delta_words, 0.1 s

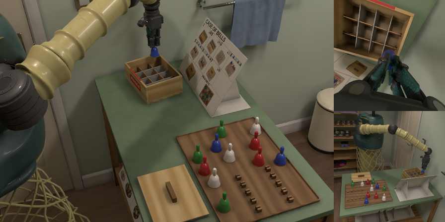R -100 942 1714, 0 100 0, -46 0 89, 8. Base. Camera 1125, -2 62 78, 100 4 0

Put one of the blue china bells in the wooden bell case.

R right 1 down 4 close 1 B500500500
